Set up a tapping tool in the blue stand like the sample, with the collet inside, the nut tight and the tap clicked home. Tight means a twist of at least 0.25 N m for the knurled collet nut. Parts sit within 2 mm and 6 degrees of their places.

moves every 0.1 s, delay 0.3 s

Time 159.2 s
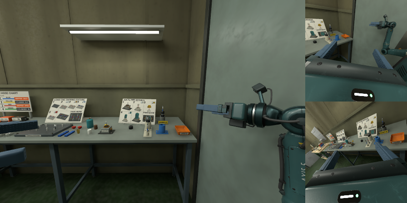C509 R556523352443509582580528553110e587590289 L442524298574508566565512425110e383592257 E506509

hold
R500497500 L500497500
R500490500e500490500 L500490500e499490500
R500482500e500482500 L500482500e500482500
R500477500e500477500 L500477500e500477500
R500477500e500477501 L500477500e499476500
R500478500e500478500 L500478500e500478500
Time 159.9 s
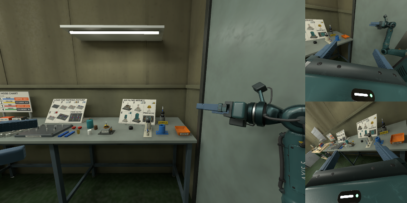C509 R556522352443509582580528553110e587591289 L442523298574508566565512425110e383593257 E506509

R500484500e499484498 L500484500e504485500
hold
hold
hold
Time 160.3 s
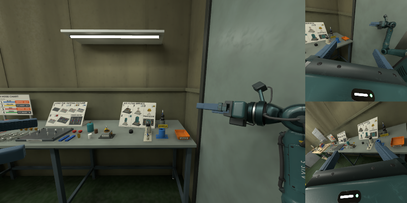C509 R556522352443509582580528553110e587590289 L442523298574508566565512425110e382592257 E506509

hold
hold
hold
B501501500
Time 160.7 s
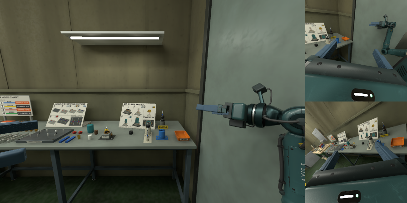C509 R556523352443509582580528553110e586590289 L442524298574508566565512425110e383593257 E506509

B504504500
B507507500
B509510499
B512512499
B515515499
B517517499
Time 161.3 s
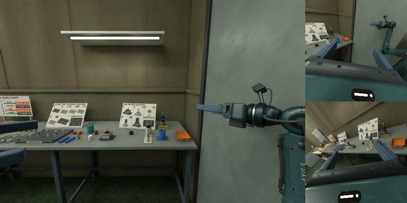C509 R556523352443509582580528553110e586590289 L442524298574508566565512425110e383593257 E506509

B519520499
B522522499
B524525498
B526527498
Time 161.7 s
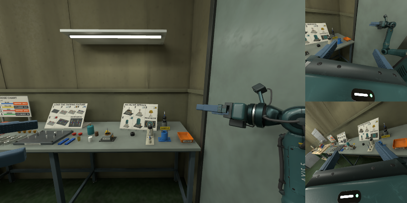C509 R556523352443509582580528553110e586590289 L442524298574508566565512425110e383592257 E506509

B528529498
B530530498
B532532498
B533534498
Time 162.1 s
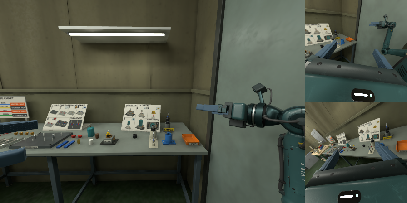C509 R556523352443509582580528553110e586590289 L442524298574508566565512425110e383592257 E506509

B534536498
B535537498
B537537498
B538538498
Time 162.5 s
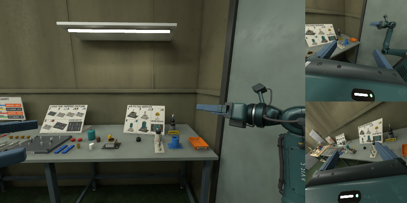C509 R556523352443509582580528553110e586590289 L442524298574508566565512425110e383592257 E506509

B538539497
B538540497
B539540498
B539540498
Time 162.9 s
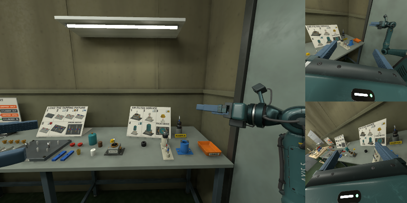C509 R556523352443509582580528553110e586590289 L442524298574508566565512425110e383592257 E506509

B539540497
B539539497
B538539498
B537538498
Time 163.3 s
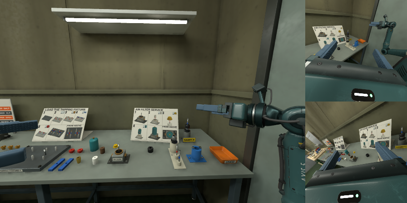C509 R556523352443509582580528553110e586590289 L442524298574508566565512425110e383592257 E506509

B536537498
B536537498
B535536498
B533534497
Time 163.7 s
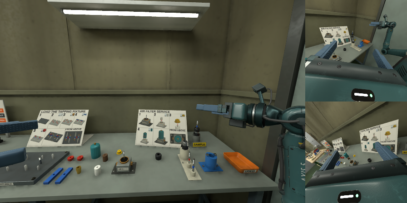C509 R556523352443509582580528553110e587590289 L442524298574508566565512425110e383592257 E506509

B531532498
B529530498
B528528498
B526526498
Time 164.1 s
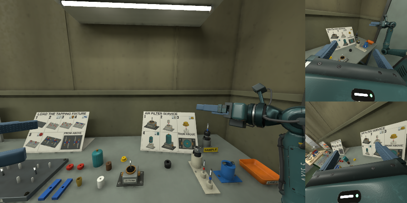C509 R556523352443509582580528553110e587590289 L442524298574508566565512425110e384592257 E506509

B524525499
B521522499
B519520499
B517517499
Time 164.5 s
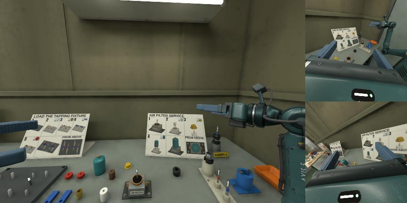C509 R556523352443509582580528553110e587590289 L442524298574508566565512425110e383592257 E506509

B514515499
B512512499
B509509499
B506506500
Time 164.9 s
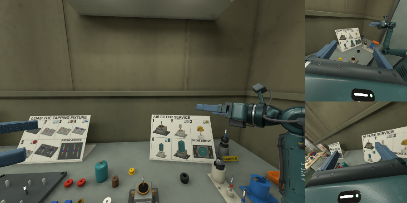C509 R556523352443509582580528553110e587590289 L442524298574508566565512425110e383592257 E506509

B504504500
hold
hold
hold
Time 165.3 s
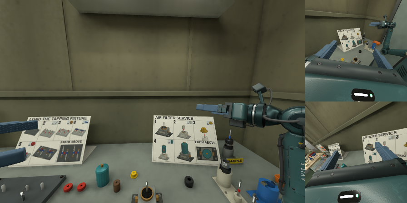C509 R556523352443509582580528553110e587590289 L442524298574508566565512425110e383592257 E506509

hold
hold
E500501
E496514
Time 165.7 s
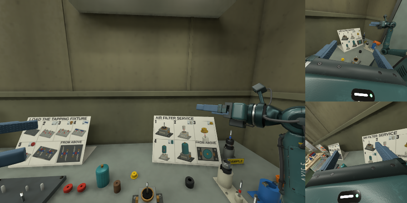C509 R556523352443509582580528553110e586590289 L442524298574508566565512425110e383592257 E506509

E490541
E482569
E478585
E480579
E487553
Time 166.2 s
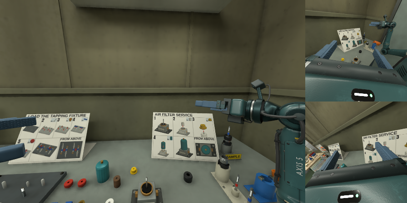C512 R554522353442509581579528554110e586589290 L441523297573508567566512426110e383591256 E505512

hold
hold
hold
hold
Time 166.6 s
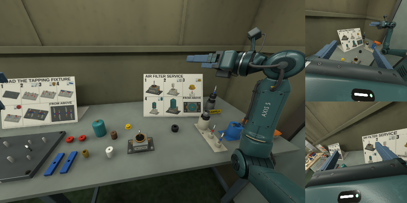C531 R543515358435509576574528561110e580582298 L436516293568508573572512432110e381584247 E501531

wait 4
R498501501500501498500e506498499
R497502502499503496500e514495498
R496504502499504494500e521492497
R495508503498505493500e526490496
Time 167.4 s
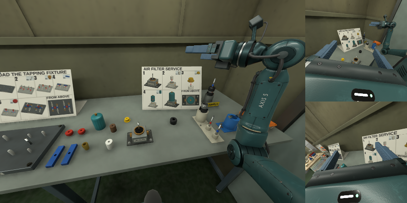C533 R542514358435509575574528561110e580581299 L435515293567508574573512433110e381583246 E500533

R496513505497506491500e530487494
R498518507497507490500e535485490
R502525508496509490500e538483486
R507533508495510490500e540482482
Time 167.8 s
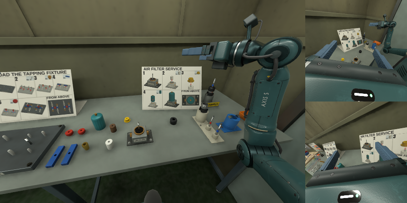C533 R540516359440515578579522557110e588578298 L435515293567508574573512433110e381583246 E500533

R513539509494510490500e540479479
R521544509493511490500e539477476
R529548507492512491500e537477473
R535549504492512493500e534478470
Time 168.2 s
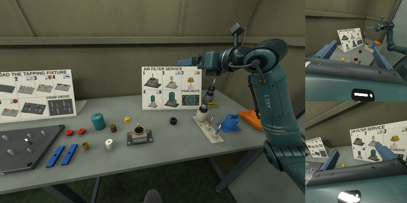C533 R541526363453528584588512545110e604571292 L435515293567508574573512433110e381583246 E500533

R539549500492512494500e530480469
R541547497492512495500e526481469
R542544494492511497500e521484470
R539537492493510498500e517486473
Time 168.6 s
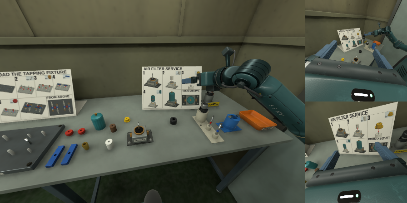C533 R552547366473543586596504528110e620561281 L435515293567508574573512433110e381583246 E500533

R533531491494508498500e513487478
R525523492495506499500e509491483
R517515494497505500500e505495489
R509508497
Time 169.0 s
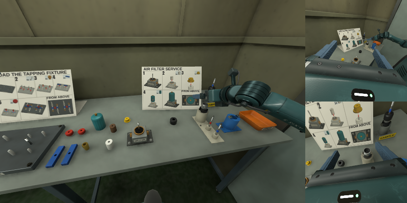C533 R570566363490553584599501512110e629554268 L435515293567508574573512433110e381584246 E500533

R503503499499501500500
hold
hold
R499503503500500500460
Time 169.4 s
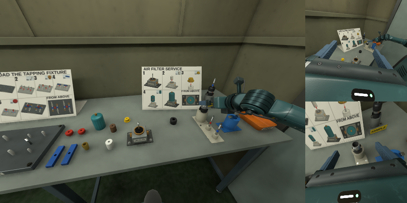C533 R577573361496557582600500505110e632551262 L435515293567508574573512433110e381583246 E500533

R498507508500500499460
R497515514500500499460
R496520520500500500464
R496521520
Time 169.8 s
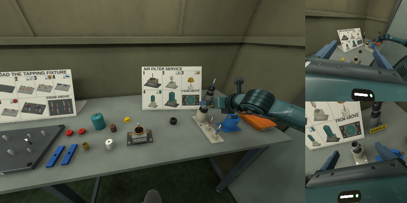C533 R578573361496557582600500504105e632552263 L435515293567508574573512433110e381583246 E500533

R497518518
R499512514500500499500
R499507509
R500503504
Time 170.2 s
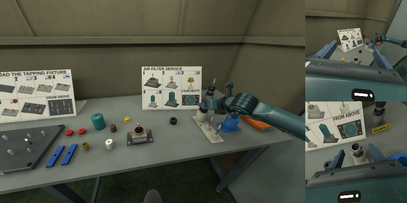C533 R576581369496558582600500504069e629556268 L435515293567508574573512433110e381583246 E500533

R500501501
hold
hold
R500500500500500500460
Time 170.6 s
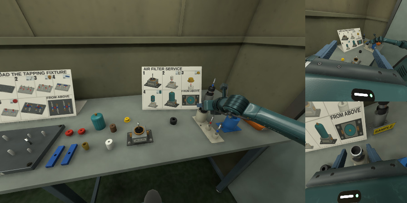C533 R576585373497558582600499504060e627558271 L435515293567508574573512433110e381583246 E500533

R500500500500500500460
R500500500500500500460
R500500500500500500460
R500500500500500500463
hold
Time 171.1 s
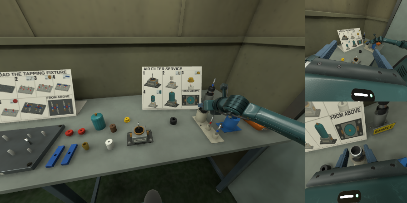C533 R576585373497558582600499504042e627558271 L435515293567508574573512433110e381583246 E500533

R500496500
R500490500
R499477500
R499464499
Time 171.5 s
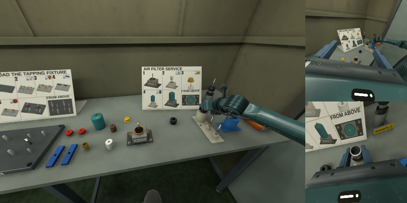C533 R576585373497558582600499504032e627558271 L435515293567508574573512433110e381583246 E500533

R501453498e501483504
R505448497e501480504
R517458493
R535480486
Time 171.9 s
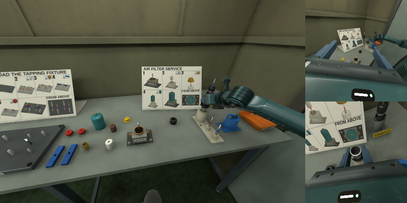C533 R575574373497558581600499505032e627556272 L435515293567508574573512433110e381583246 E500533

R548497481
R551504480
R548506481500501501500
R544505482
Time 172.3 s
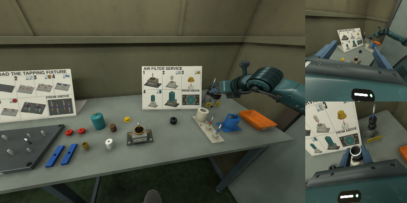C533 R586560369497558581600499504032e630549268 L435514293567508574573512433110e381583246 E500533

R536504486
R525502490
R513501495
hold
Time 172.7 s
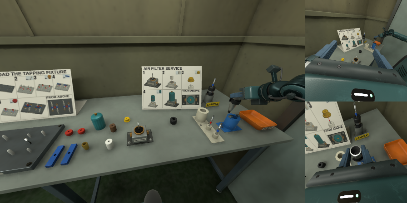C533 R606562361497558581600500504032e636545249 L435514293567508574573512433110e380583246 E500533

hold
hold
R500505499
R501513499
R501523500
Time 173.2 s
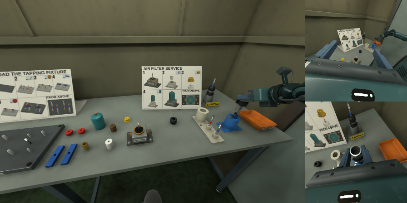C533 R611563359497558581600500504032e637543244 L435514293567508574573512433110e380583246 E500533

R500529500
R500532500
R500529499
R500521499
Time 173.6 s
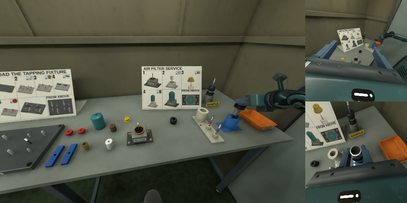C533 R611571359497558581600500504032e637543243 L435514293567508574573512433110e380583246 E500533

R500512499
R500508500
R500507500
hold
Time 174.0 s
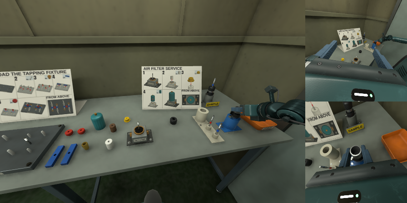C533 R611582359497558581600500504032e637544243 L435514293567508574573512433110e380583246 E500533

hold
R500500500
hold
R500501500500500500519
hold
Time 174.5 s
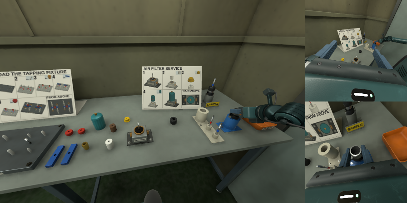C533 R611584359497558581600500504032e637545243 L435514293567508574573512433110e381583246 E500533

hold
hold
R500500499
R500495496
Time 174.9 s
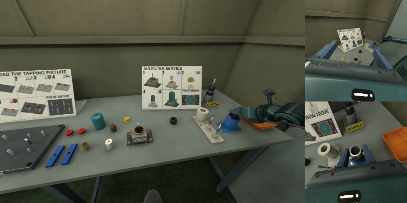C533 R611584359497558581600500504046e637545243 L435514293567508574573512433110e381583246 E500533

R500489491
R499479483
R493473477500499499500
R474480482500494499500
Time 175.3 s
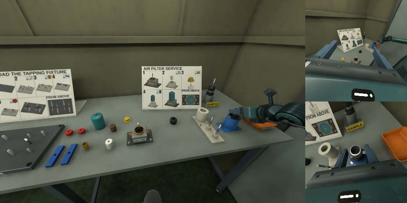C533 R611583358497558581600500504051e637544243 L435514293567508574573512433110e381583246 E500533

R454492491500490500500
R444499497499488500500
R442500498499488500500
R443501497500488500500
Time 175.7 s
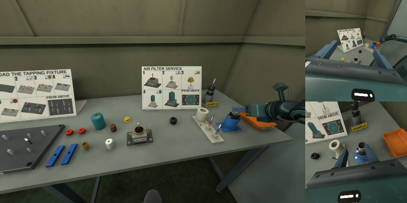C533 R604574351493558581600499509051e638540236 L435514293567508574573512433110e381583246 E500533

R443501497500488500500e496510528
R443501498499488500500
R443501498499488499500
R443502497500488500500
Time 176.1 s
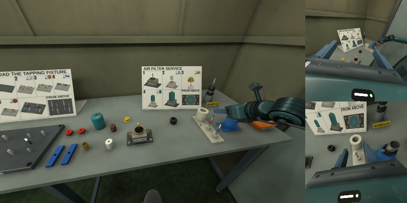C533 R579574349479558578596499527051e637545245 L435514293567508574573512433110e381583246 E500533

R443500496500488500500
R443501495499488500500e482512539
R443501495500487499500e479511539
R444501494500488499500e477510538
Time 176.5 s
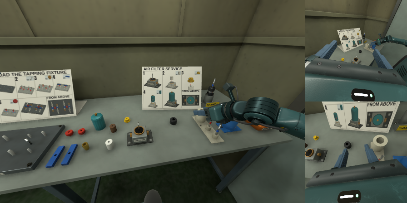C533 R555575348466559573590499543051e633551259 L435515293567508574573512433110e381584246 E500533

R445501493499488500500e473510537
R445501492499488500500e472509535
R445501490500488500500e469508533
R445501488500488500500e468506531
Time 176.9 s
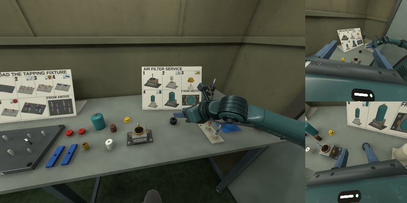C533 R530575345454560565581498559051e624556276 L435515293567508574573512433110e381583246 E500533

R445501488500488500500
R445502486500488500500
R446502485499488500500
R446502484499488500500
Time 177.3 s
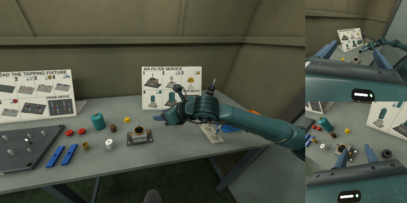C533 R506576340443560555569499573051e611560291 L435515293567508574573512433110e381583246 E500533

R447501484500488500500e460499520
R447501484500488500500e458496518
R446502483500488500500
R447502483500488500500
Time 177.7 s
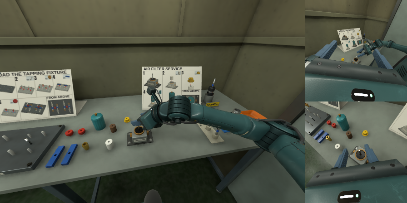C533 R482577334434561544555499584051e593562302 L435515293567508574573512433110e381583246 E500533

R447501483499488500500
R448501484499488500500
R448503484500488500500
R450509486500490500500
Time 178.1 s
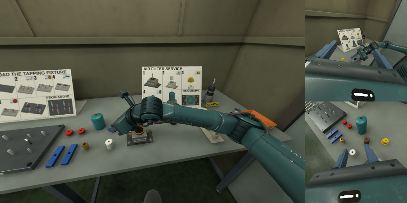C533 R459577326427561531539499592051e575561309 L435515293567508574573512433110e381583246 E500533

R454518489500492500500
R465529495500494500500
R478535500
R489530503
